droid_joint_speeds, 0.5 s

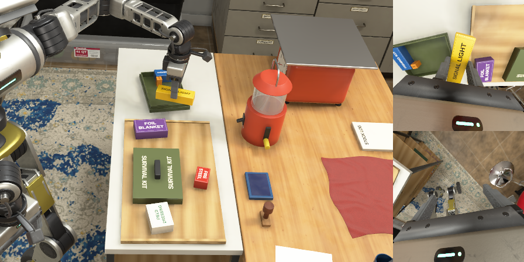R joints -32 128 33 120 116 -71 46, 370 -263 199, 0 0 -100, 0 -100 0, 110. L joints 118 103 -118 108 -96 90 26, 302 501 103, 1 0 -100, 32 -95 1, 38. Torso joints 426. Base. Camera 926 -723 1162, -30 69 -66, 87 48 11

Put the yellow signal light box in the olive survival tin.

[-0.01, 0.00, 0.00, 0.00, -0.01, 0.01, 0.00, 0.00, 0.04, 0.26, -0.04, -0.02, -0.14, 0.02, 0.41, 0.70, 0.004, 0.000, 0.000, 0.000]
